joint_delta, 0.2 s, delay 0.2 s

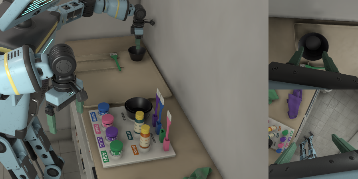R joints 8 120 26 102 -56 102 -132, 341 -439 441, 0 0 -100, -42 -91 0, 110. L joints 91 74 -93 54 96 -77 -7, 411 694 98, 0 0 -100, 23 -97 1, 57. Torso joints 501. Base. Camera 644 -1296 1194, -10 81 -58, 99 15 4

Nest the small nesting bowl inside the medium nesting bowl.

R499501500500500500500500 L469487499484512530494500 B500500500
